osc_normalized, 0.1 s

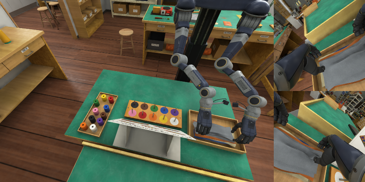R 680 31 77, 9 11 -99, 100 0 9, 40, tips 15 19 125, 21 74 126, 4 74 126, -13 75 122, -27 77 110. L 685 211 77, 9 -12 -99, -100 0 -9, 40, tips 14 -19 124, 21 -75 125, 4 -75 125, -13 -75 122, -27 -77 109. Base. Camera 1086 -309 836, -62 -14 -77, -22 98 0

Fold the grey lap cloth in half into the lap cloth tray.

[-0.012, -0.002, 0.040, 0.001, 0.009, -0.001, 0.03, 0.000, -0.008, 0.000, 0.000, 0.007, 0.000, 0.000, 0.008, 0.000, 0.000, 0.008, 0.000, 0.000, 0.011, 0.000, -0.013, -0.001, 0.043, 0.000, 0.011, 0.000, 0.04, 0.006, 0.009, 0.000, 0.000, -0.011, 0.000, 0.000, -0.006, 0.000, 0.000, -0.011, 0.000, 0.000, -0.009, 0.000, 0.000, 0.000, 0.000]
